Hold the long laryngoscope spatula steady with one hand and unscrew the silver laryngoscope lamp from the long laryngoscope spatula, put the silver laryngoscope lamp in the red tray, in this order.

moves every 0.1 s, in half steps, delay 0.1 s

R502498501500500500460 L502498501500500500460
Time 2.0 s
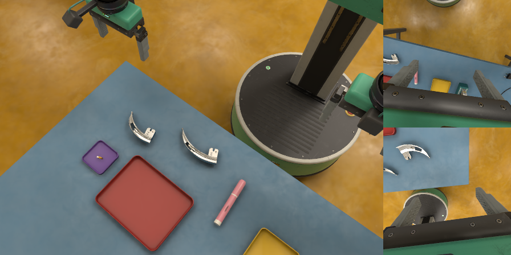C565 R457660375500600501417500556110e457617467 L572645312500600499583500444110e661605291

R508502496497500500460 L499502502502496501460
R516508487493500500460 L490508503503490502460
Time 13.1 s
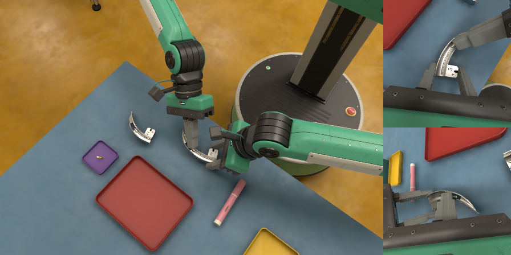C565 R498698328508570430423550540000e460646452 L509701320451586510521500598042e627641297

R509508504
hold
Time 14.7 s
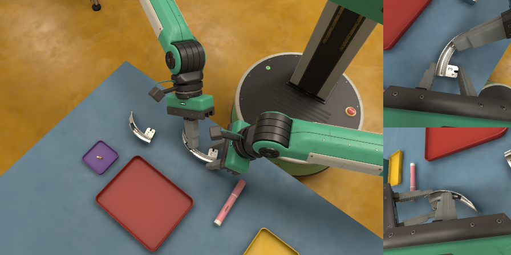C565 R498698328509571430423550540000e460646452 L509701320451586510521500598042e627641297

hold
hold
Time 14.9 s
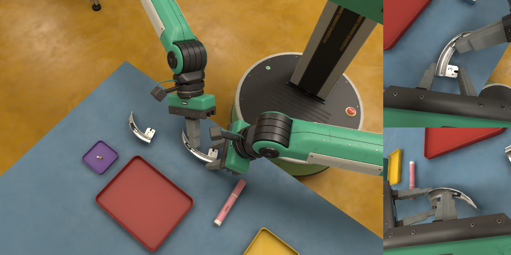C565 R499699328509571430423550540000e460647452 L509701320451586510521500598042e627641297

hold
R502498501
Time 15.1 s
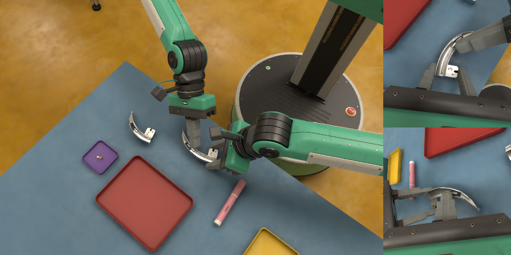C565 R499699328509571430423550540000e460647452 L509701320451586510521500598042e627641297

R503496502
R505492503
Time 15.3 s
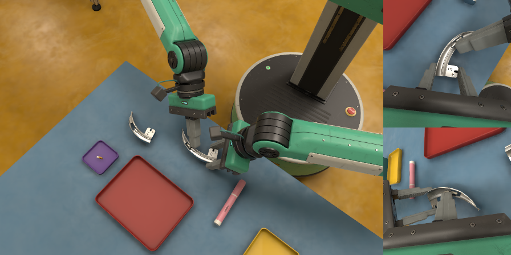C565 R499699328509571430423550541000e460647452 L509701320451586511521500598042e627641297

R505490503501502498500
R506488502502510490500e498496499
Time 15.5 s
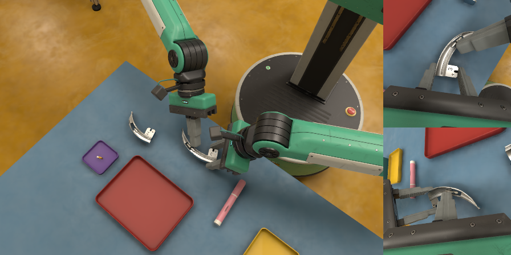C565 R499698329509571430423550541000e460647452 L509701320451586511521500598042e627641297

R506488502502520480500e501502498
R503490502504532466500e503508500
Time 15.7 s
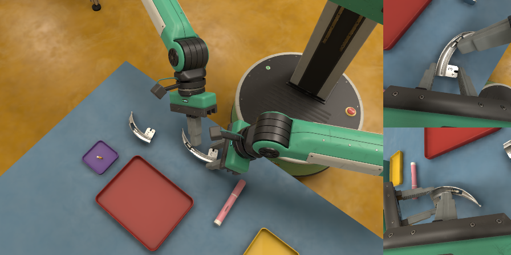C565 R500697329509571430428553545000e460646452 L509701320451586511521500598042e627641297

R502492501507544456500
R500492500506550450500
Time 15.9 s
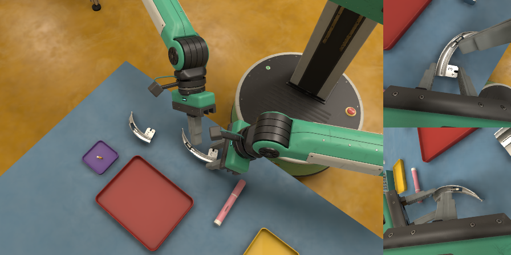C565 R500696329509571430444561556000e460647453 L509701320451586511521500598042e627641297

R502494501506550450500
R500496500506550450500
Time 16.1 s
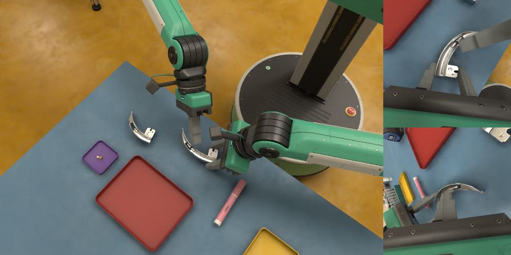C565 R500695329509571430468568566000e461649453 L509701320451586511521500598042e627641297

R501496498506550450500
R500496500506550450500
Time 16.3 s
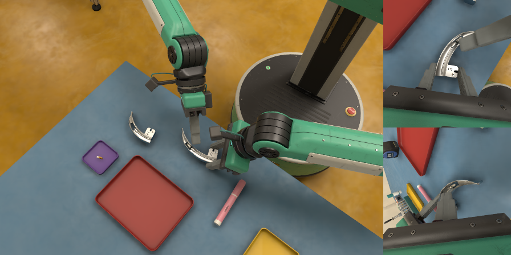C565 R500695329509571430495570571000e462652454 L509701320451586511521500598042e627641297

R500494500506552450510
R500494500506550450500
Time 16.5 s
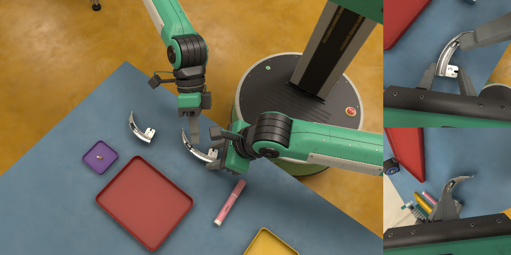C565 R499695329509571430522567571000e463655455 L509701320451586511521500598042e627641297

R501494498505546455500
R500496500504534466500
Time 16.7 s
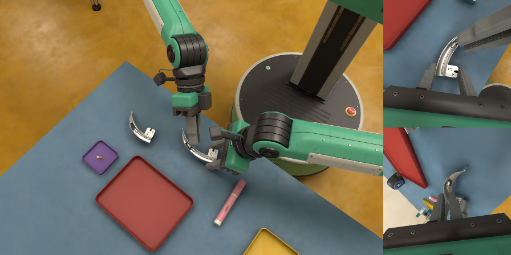C565 R499694329509571430547559566010e464658455 L509701320451586511521500598042e627641297

R503496500503522478500
hold
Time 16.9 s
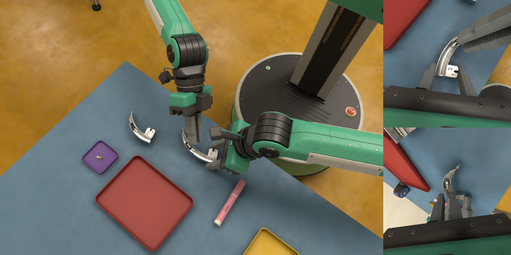C565 R499694329509571430560552561010e464660455 L509701320451586511521500598042e627641297

R502498501500502497500
hold
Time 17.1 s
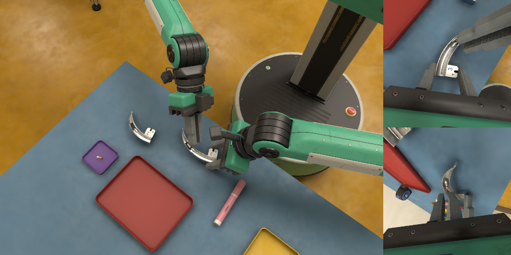C565 R499694329509571430563550559010e465660455 L509701320451586511521500598042e627641297

hold
R501504498
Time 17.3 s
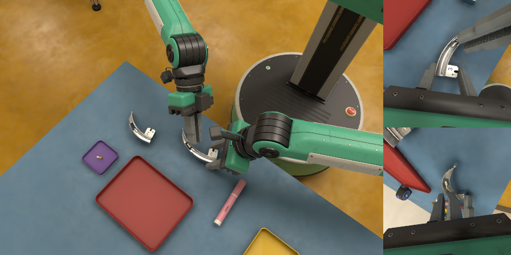C565 R499694329509571430564550559010e465660455 L509701320451586511521500598042e627641297

R500508497
R499514494
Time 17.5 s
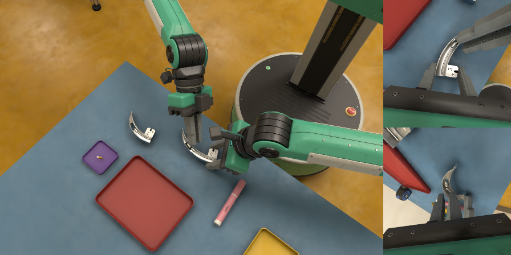C565 R499695329509571430563550559010e465661455 L509701320451586511521500598042e627641297

R499518494e500500493
R498514496e500500493
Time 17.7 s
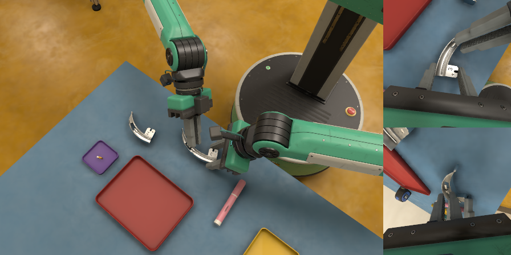C565 R499696328509571430563550559010e465661455 L509701320451586511521500598042e627641297

R495508497
R500506497
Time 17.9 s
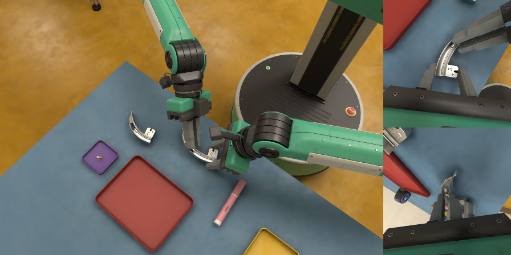C565 R498698327509571430563550559010e465661454 L509701320451586511521500598042e627641297

R501506498
hold
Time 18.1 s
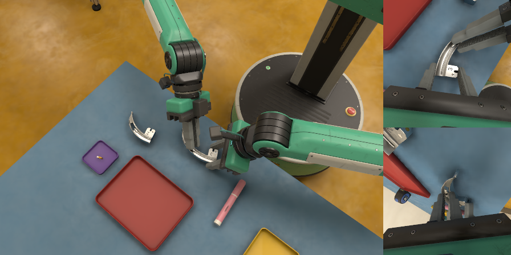C565 R498698327509571430563550559010e465661454 L509701320451586510521500598042e627641297

hold
R503506500502500501496
hold
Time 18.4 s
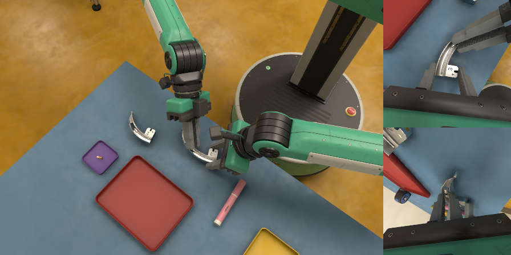C565 R498698327509571430563550559010e465661454 L509701320451586510521500598042e627641297

L503506502
hold
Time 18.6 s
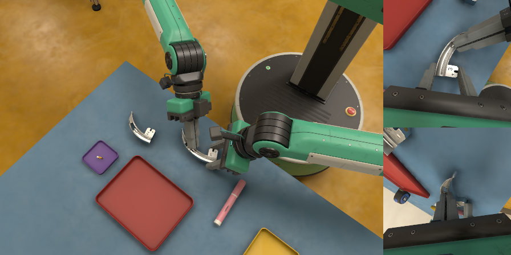C565 R498698327509571430563550559002e465661454 L509701320450586510521500598042e627642297

hold
hold
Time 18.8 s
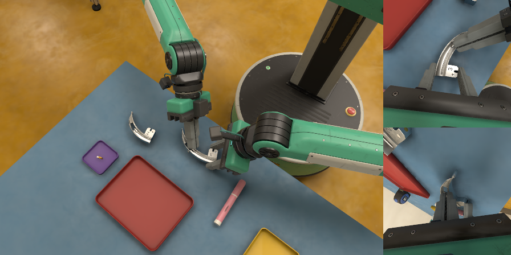C565 R498699327509571430563550559002e465661454 L509701320450586510521500598042e627642297

R500502500
R502498501
R505492503
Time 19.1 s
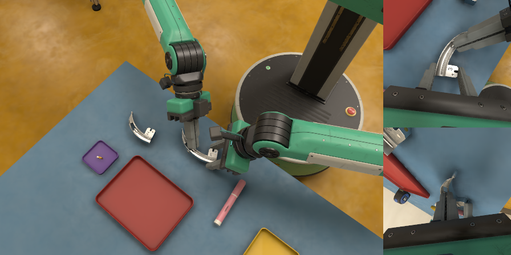C565 R498699327509571430563550559002e465661454 L509701320450586510521500598042e627642297

R505486506
R507480507
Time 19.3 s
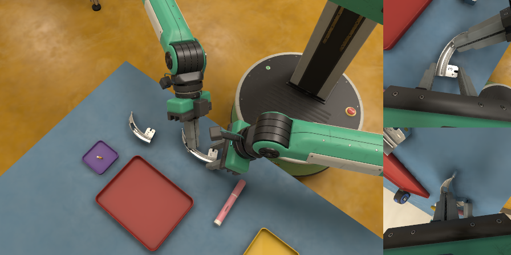C565 R498698328509571430563550559002e465661454 L509701320450586511521500598042e627641297

R506478509500500500514
R505482506
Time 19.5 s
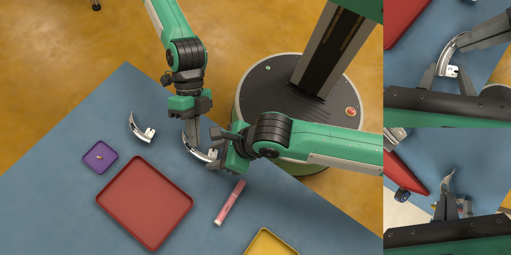C565 R499696328509571430563550559002e465661455 L509701320450586511521500598042e627641297

R504488505
R503492502
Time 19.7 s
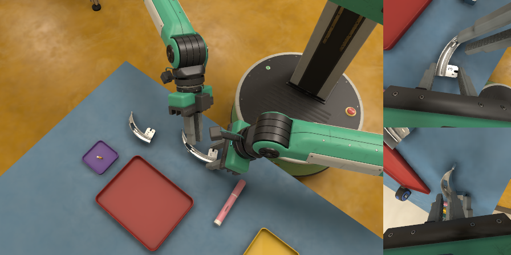C565 R499694329509571430563550559016e464660455 L509701320450586511521500598042e627641297

hold
hold
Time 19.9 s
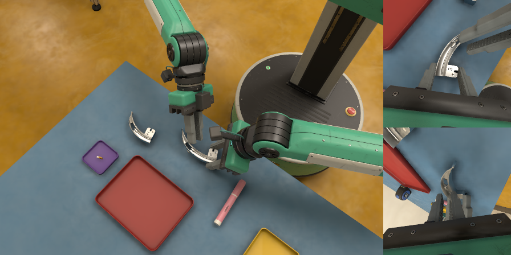C565 R499694330509571430563550559016e464660456 L509701320450586511521500598042e627641297

hold
R497492505
R492480511
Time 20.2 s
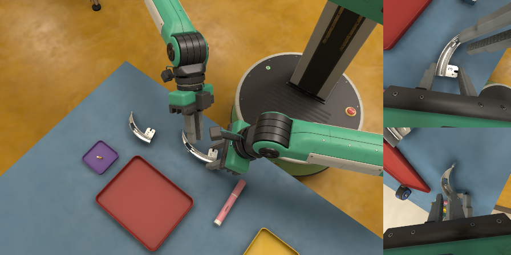C565 R499694330509571430563550559016e464660455 L509701320450586511521500598042e627641297

R483464520 L503502502
R479454527500500500524 L503498502
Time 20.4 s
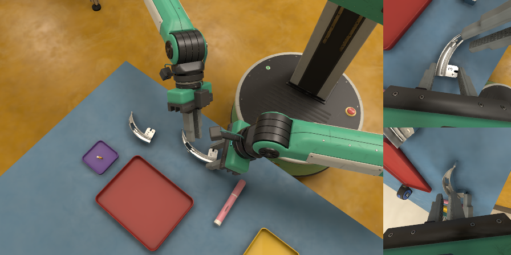C565 R498692331509571430563550559016e464658457 L509701320450586511521500598042e627641297

R476454527505500496500 L504486501
R476460520511502491500 L508474496
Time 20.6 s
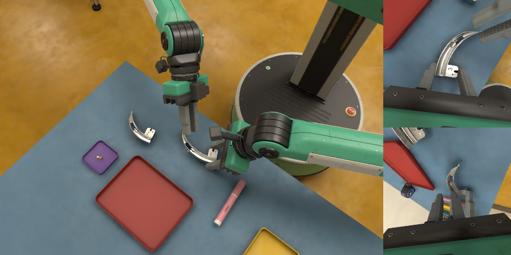C565 R496687333509571430563550559022e462655460 L509700320451586511521500598042e627641297

R479474509522502483500 L514466488
R483490500531502477500 L521462481
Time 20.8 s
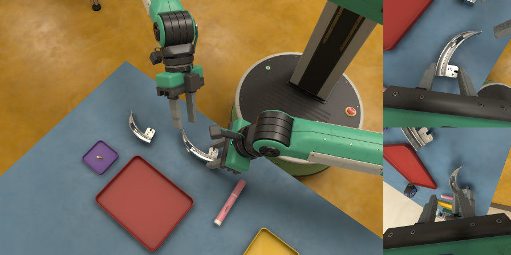C565 R493683336511573433565545561040e461652461 L510698320451587511521500598042e627640297

R486496495537500472500 L526460474
R489498495538500470500 L532460469
